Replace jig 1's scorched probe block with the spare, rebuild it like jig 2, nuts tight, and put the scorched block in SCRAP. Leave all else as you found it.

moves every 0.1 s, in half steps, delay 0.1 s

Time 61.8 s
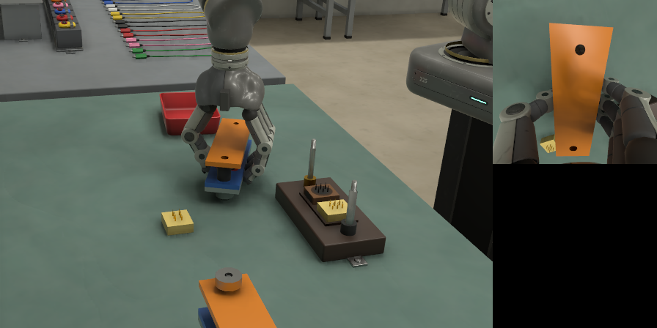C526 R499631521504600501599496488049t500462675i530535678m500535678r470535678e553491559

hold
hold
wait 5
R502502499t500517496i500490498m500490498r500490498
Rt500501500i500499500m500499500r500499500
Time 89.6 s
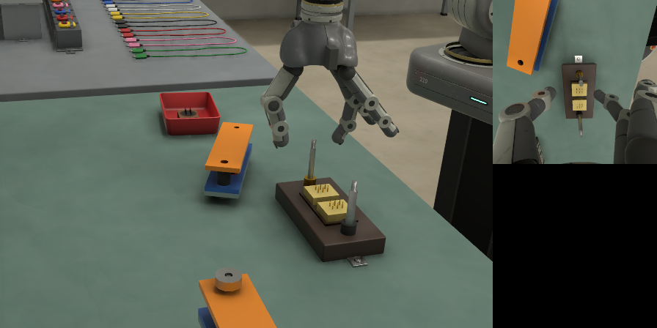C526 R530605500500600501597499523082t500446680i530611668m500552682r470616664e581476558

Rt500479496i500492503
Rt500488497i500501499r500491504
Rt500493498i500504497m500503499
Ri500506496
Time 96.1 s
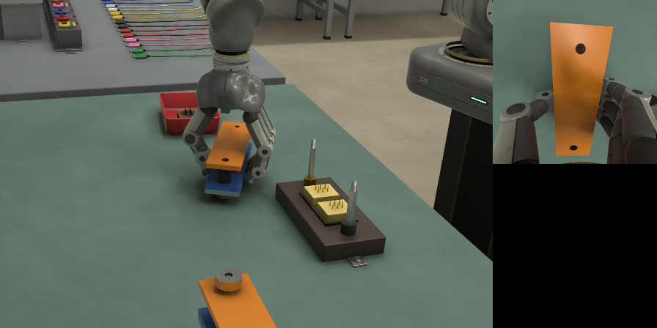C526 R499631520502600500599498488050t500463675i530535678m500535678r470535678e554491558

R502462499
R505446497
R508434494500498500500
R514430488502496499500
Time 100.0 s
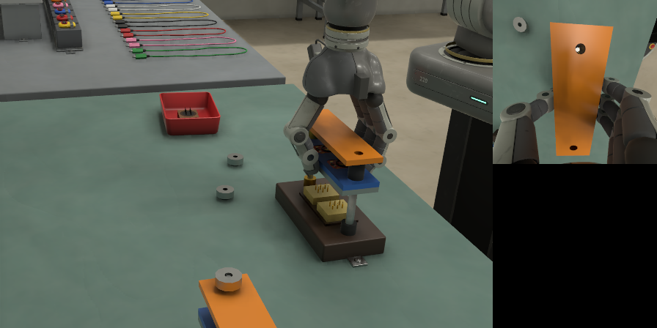C526 R538611486502600502595497531050t500463675i530535678m500535678r470535678e576479550

R500506500
R500502500
hold
hold
hold
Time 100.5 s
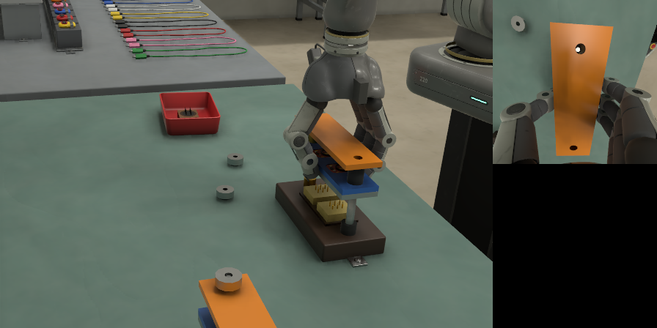C526 R538612486502600502595498531050t500463675i530535678m500535678r470535678e575479550

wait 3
R500504500
R500512500
R500516500
R500516500
R501514502
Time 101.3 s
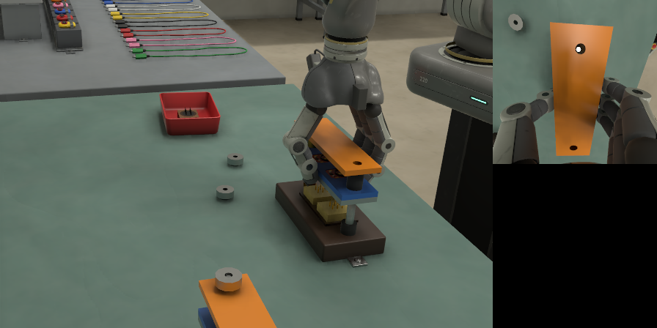C526 R538615485502600502595497531050t500463675i530535678m500535678r470535678e574480549

R501514502
R500514500
R500514500
R500514500
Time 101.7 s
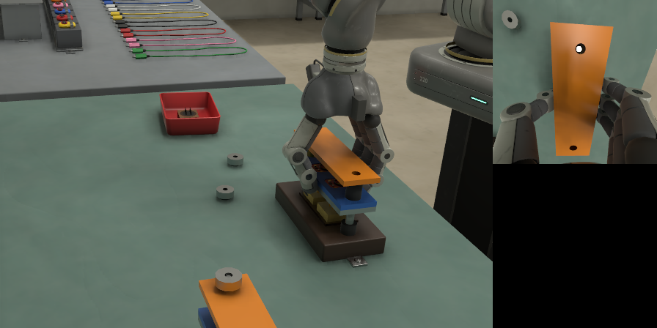C526 R538619485502600502595498531049t500463675i530535678m500535678r470535678e572482547

R500514500
R500514500
R501514502
R501510502
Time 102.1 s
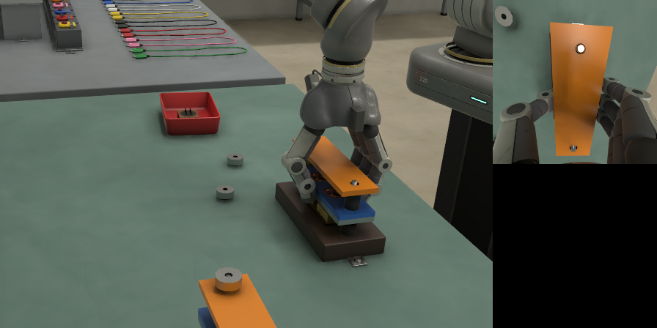C526 R538623485502600502595498531049t500463675i530535678m500535678r470535678e569483546

R500504500
R500500500
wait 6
R500502500t500517496i500490498m500490498r500490498
Rt500501500i500499500m500499500r500499500
Rt500499500i500501500m500501500r500501500
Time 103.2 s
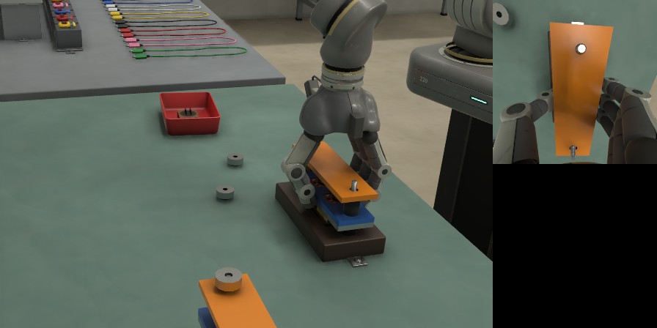C526 R538625485502600502595498531050t500462675i530536678m500536678r470535678e568484545

Rt500498500i500503500m500503500r500503500
Rt500497500i500504500m500504500r500504500
Rt500492500i500508500m500508500r500508500
Rt500491500
Rt500494500
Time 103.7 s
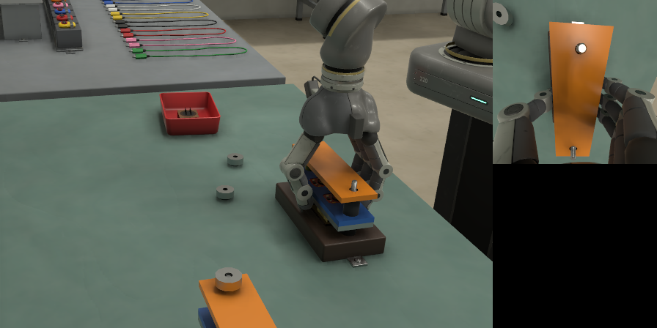C526 R538625485502600502595498531062t500456676i530542678m500542678r470542678e568484545

hold
hold
R500488500r500501500
R500470500
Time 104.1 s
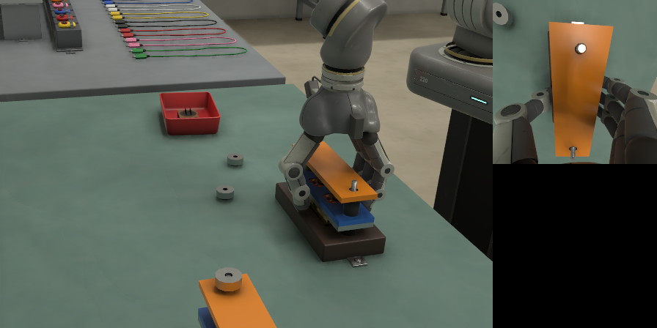C526 R538625486502600503595498531069t500452676i530545678m500545678r470545678e568484545

R500458500
R501454502
R498450501500502500500
R496446501500508500500
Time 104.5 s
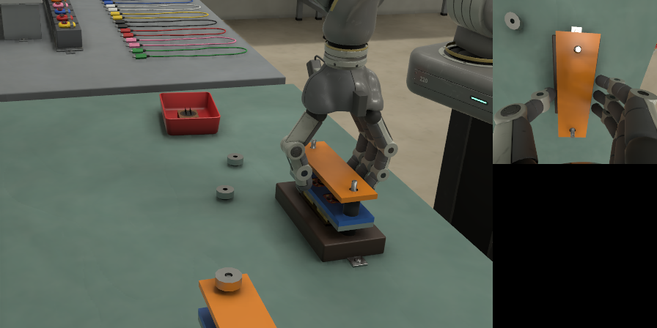C526 R538615486501600502595498531069t500452676i530545678m500545678r470545678e573481548

R496456501500510500500
R498480501
hold
hold
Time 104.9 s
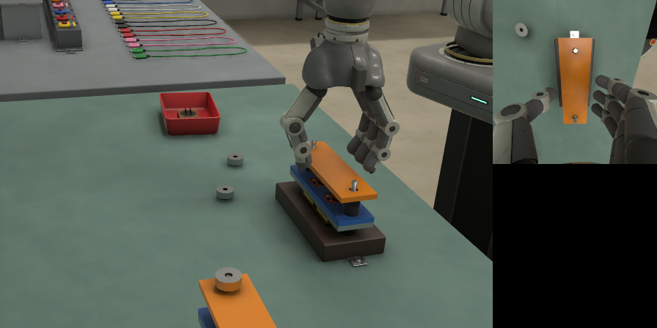C526 R538608486501600502597498526069t500452676i530545678m500545678r470545678e578478551

hold
Rt500498501i500505501m500503501r500505501
Rt500487504i500519501m500514503r500521502
Rt500471504i500553495m500529503r500545499
Rt500461500i500562486m500534500r500568482
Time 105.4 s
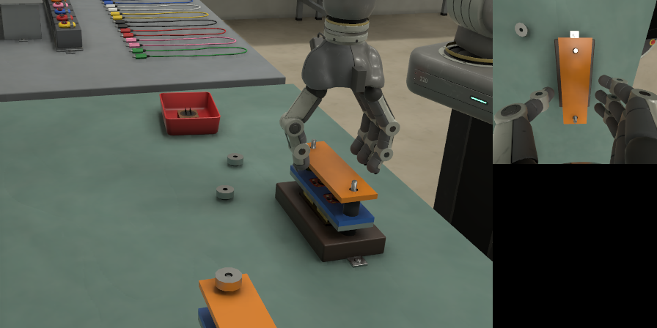C526 R538608486502600502596498526084t500446678i530557680m500553680r470558680e578478551

Rt500470498i500550484m500532497r500550482
Ri500527486r500533481
Rt500489497i500513491r500514489
Rt500494498i500510492r500509493
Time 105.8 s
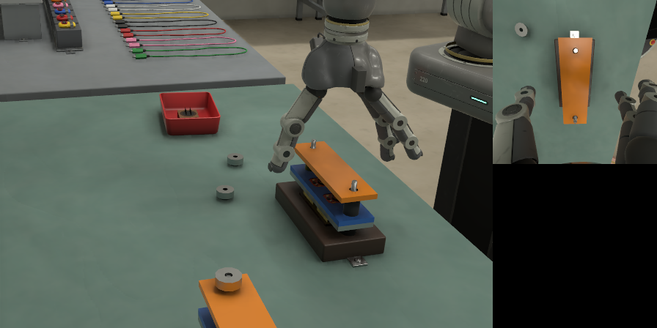C526 R538608486502600502596498526152t500412678i530616664m500589679r470619662e578478551

hold
R498482501500504500500t500507500m500492500
R497450502500510500500t500511500m500488500
R487426506500532500500t500511499m500489499
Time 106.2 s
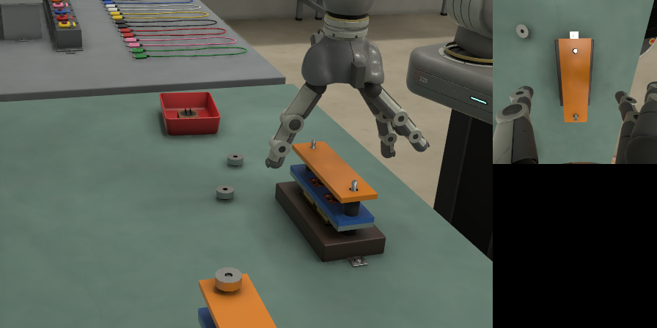C526 R538605486502600502597498524150t500412677i530624657m500586679r470625657e578478551

R473422514500564500500t500509499m500490499
R464436518500588500500t500507499m500489499
R459454519500598500500t500507500m500488500
R458470520500600500500t500507500m500488500
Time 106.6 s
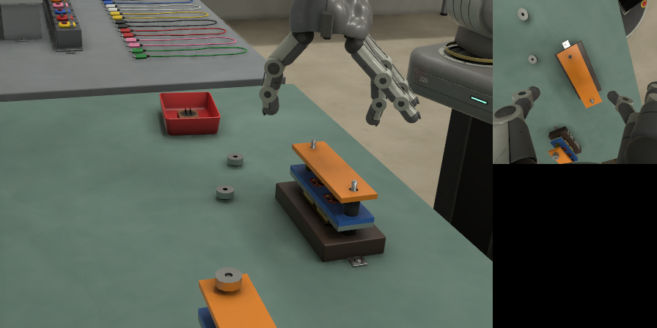C526 R531589489502600501596498471124t500423676i530624657m500571678r470625657e586474555

R458482520500602500500t500507499m500487500
R459488521500602500500t500507499m500488500
R460492520500600500500t500508499m500488500
R459496519501600502500t500509500m500488500
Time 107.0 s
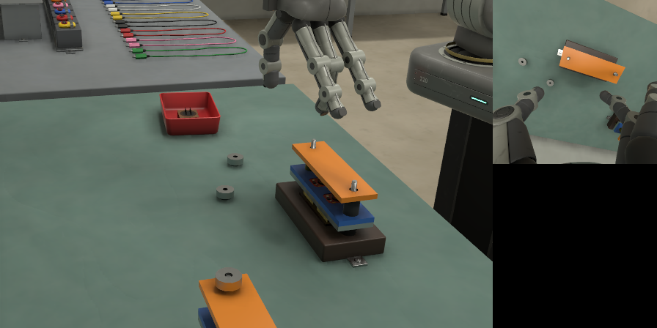C526 R522585493502600499546498411102t500431676i530624657m500556678r470625657e586474555

R458500520501602502500t500509500m500488500
R459504521501602502500t500510500m500488500
R460508520500600500500t500510500m500488500
R459514519500600500500t500510500m500488500
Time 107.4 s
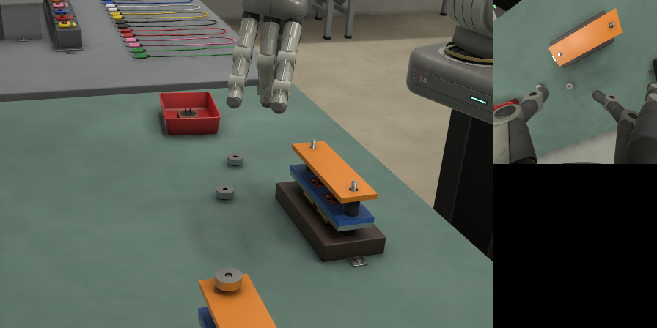C526 R513586498500600499469499405078t500441676i530624657m500542678r470625657e584475554

R459522519502602499500t500510500m500495500
R460536520503602500500t500512500m500495500
R459552519501600502500t500512500
R461570517501592502500t500512500
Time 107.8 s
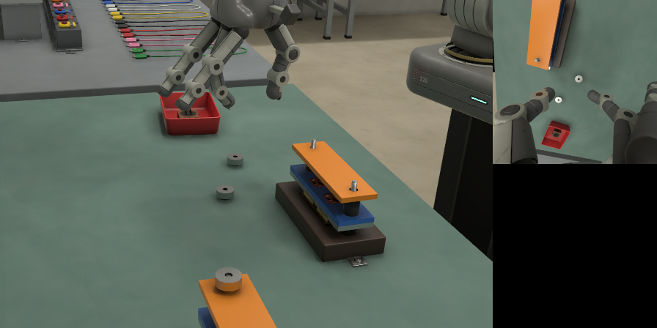C526 R504592502500600500411500455057t500453676i530624657m500534678r470625657e579478550

R469588515500578500500t500512500
R478598510498558501500t500507499i500498502m500487497r500497502
R489600508500534503500t500502500i500500499m500499500r500499500
R495588503500516503500t500505499i500499500m500494499r500499500
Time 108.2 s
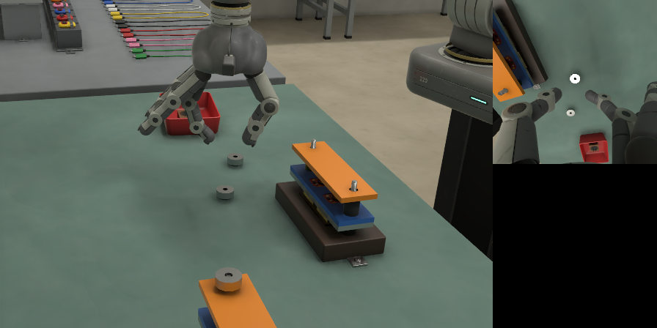C526 R497612505501600500400501508039t500464675i530624658m500527677r470623658e569484544

R498568501t500502500i500501499m500506501r500502498
R501542502r500501499
R501516502500500500500m500505501r500501500
R502502499
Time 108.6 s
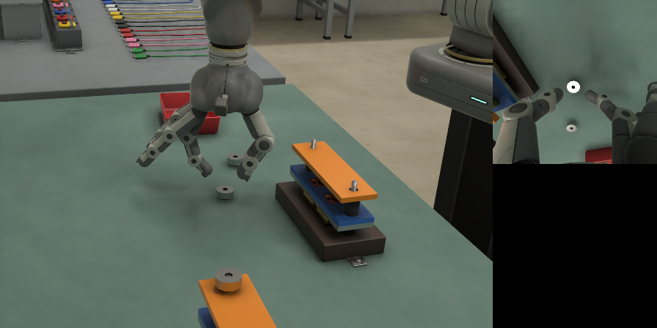C526 R497625506500600500401500512041t500466675i530625657m500530677r470624657e562490539

Rr500501500
hold
hold
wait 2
R500516500
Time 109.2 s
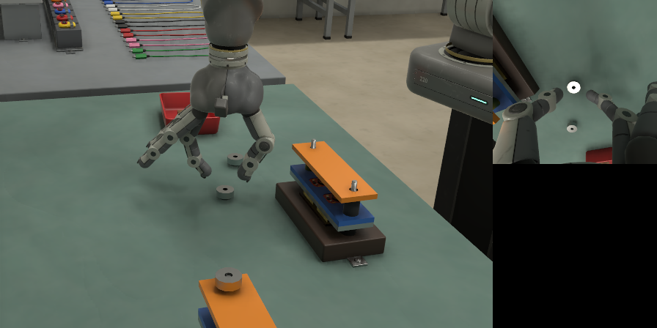C526 R497625505500600500401500512042t500466675i530624657m500531678r470625657e562490539

R500532500
R500534500
R501526502
R501518502
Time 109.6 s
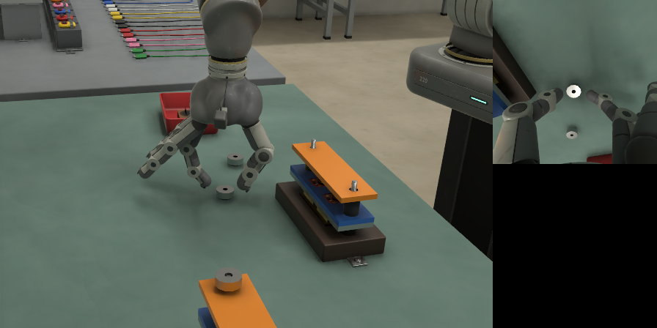C526 R497630505500600500401500512042t500466675i530624657m500531678r470625657e560492538

R500514500
hold
hold
hold
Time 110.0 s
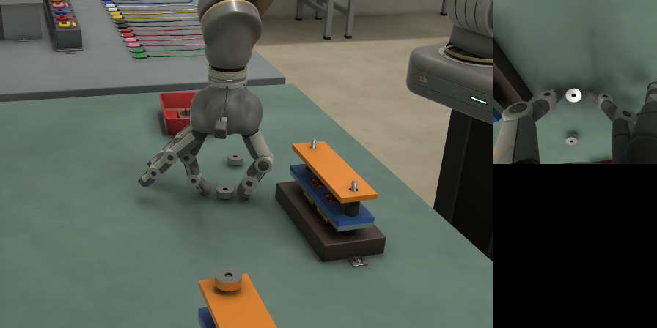C526 R497634505500600500401500512042t500466675i530624657m500531678r470625657e558494537

hold
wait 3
Rt500504500m500495500
hold
Rm500495500
